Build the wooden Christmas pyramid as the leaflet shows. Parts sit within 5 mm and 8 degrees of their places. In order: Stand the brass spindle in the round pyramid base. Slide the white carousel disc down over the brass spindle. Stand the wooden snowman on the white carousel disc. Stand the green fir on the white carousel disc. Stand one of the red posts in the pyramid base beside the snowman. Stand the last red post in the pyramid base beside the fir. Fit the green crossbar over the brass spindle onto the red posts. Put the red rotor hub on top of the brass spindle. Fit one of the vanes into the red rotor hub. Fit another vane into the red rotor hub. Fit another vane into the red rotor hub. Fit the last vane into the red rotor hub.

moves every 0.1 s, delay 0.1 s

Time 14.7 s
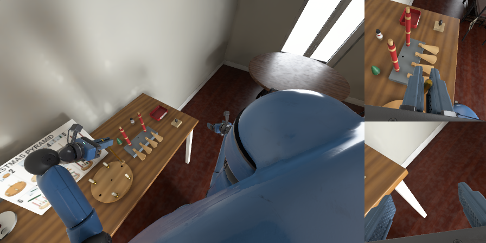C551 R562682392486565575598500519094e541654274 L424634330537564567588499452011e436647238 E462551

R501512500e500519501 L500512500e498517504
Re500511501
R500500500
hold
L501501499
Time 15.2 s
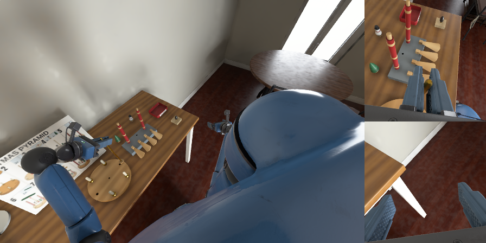C551 R562680392486564575598500519094e541654274 L424632330537564567588499452011e435646239 E462551

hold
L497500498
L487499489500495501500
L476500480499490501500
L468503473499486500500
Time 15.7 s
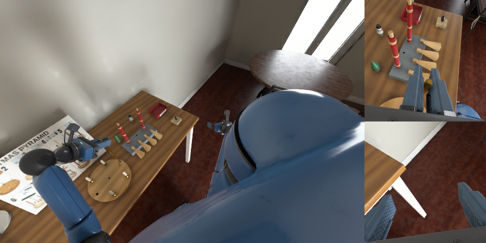C551 R562680392486565575598500519094e541654274 L422632328534565568589500455011e435647237 E462551

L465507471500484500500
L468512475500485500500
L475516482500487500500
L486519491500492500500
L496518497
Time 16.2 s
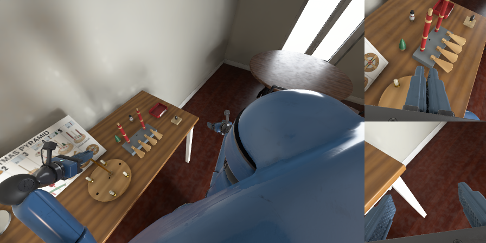C551 R562680392486564575598500519094e541654275 L405637315515565575598499480007e438650227 E462551

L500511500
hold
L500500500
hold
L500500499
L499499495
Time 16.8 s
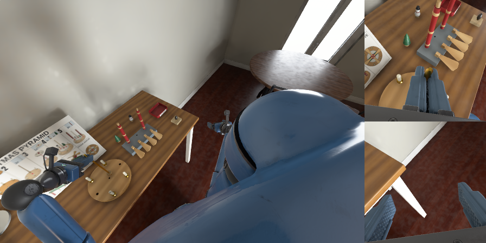C551 R562680392486564575598500519094e541654274 L404642314514565575598499483007e440651224 E462551

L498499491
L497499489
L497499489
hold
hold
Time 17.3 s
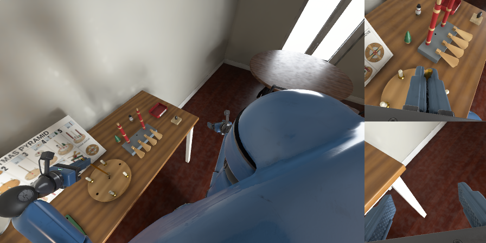C551 R562680392486564575598500519094e541654274 L403642310514565575598500483007e441652222 E462551

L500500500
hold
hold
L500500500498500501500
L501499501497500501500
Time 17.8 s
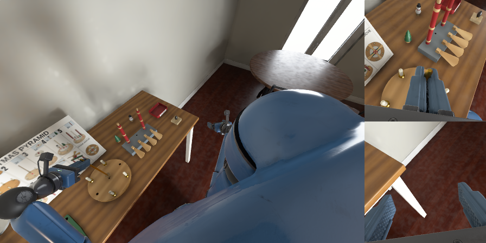C551 R562680392486564575598500519094e541654274 L403642309514565575598500482007e441652221 E462551

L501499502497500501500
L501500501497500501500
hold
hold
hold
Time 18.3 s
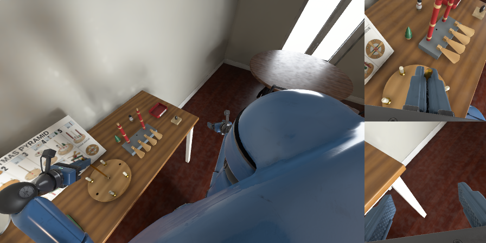C551 R562680392486565575598500519094e541654274 L403642310512569571598500482007e440651223 E462551

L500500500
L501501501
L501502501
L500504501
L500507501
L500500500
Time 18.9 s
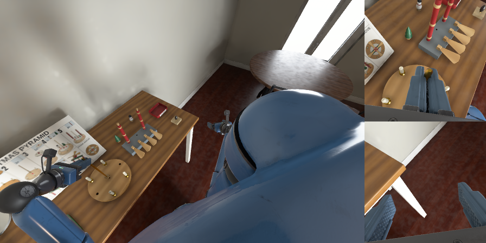C551 R561680392486564575598500519094e540654275 L403642310512569571598501482007e440651224 E462551

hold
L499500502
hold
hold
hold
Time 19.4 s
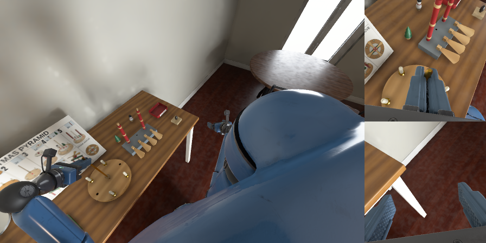C551 R562680392486565575598500519094e541654274 L404642310513569571598500482007e440651224 E462551

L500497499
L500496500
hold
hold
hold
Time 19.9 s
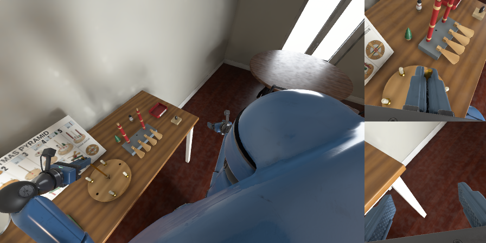C551 R562680392486564575598500519094e541654274 L403641310512569571598500483007e440651224 E462551

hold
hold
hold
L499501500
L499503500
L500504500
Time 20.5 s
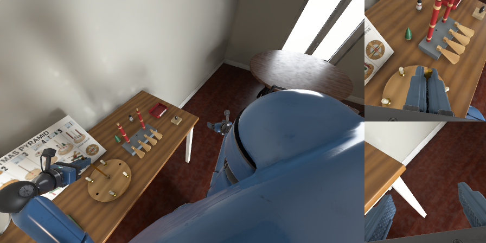C551 R562680392486564575598500519094e541654274 L403642310512569571598500482007e440651224 E462551

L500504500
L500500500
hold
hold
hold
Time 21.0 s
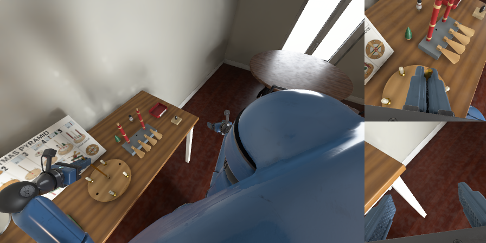C551 R561680392486564575598500519094e541654275 L403642310512569571598500482007e440651224 E462551

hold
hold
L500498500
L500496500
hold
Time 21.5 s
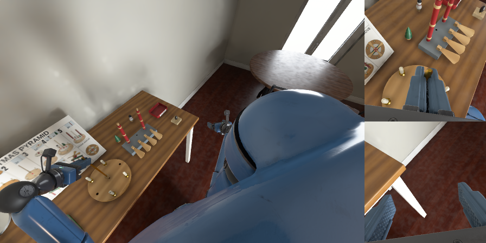C551 R562680392486564575598500519094e541654275 L403642310512569571598500483007e440651224 E462551

hold
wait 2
L500502499
L500504498
L500505499
L500504500
